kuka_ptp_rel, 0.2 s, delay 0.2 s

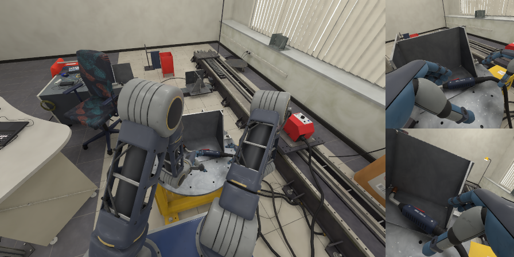R joints 42 57 -16 127 -65 -77 38, 561 -355 154, 40 44 -80, 91 -26 31, 81, tips 13 -9 104, 17 84 106, 4 88 105, -10 88 102. L joints -39 36 -1 146 -9 -59 53, 508 -179 237, -4 -67 -74, -99 13 -7, 72, tips 12 3 104, 18 -82 105, 4 -82 106, -11 -82 102. Torso joints 573. Camera 140 -24 866, 67 -20 -71, -28 -96 0

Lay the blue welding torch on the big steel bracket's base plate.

R: PTP_REL {A1 0.18, A2 -0.17, A3 -0.16, A4 0.10, A5 -0.32, A6 -0.08, A7 0.04}
L: GRIP(72.4)
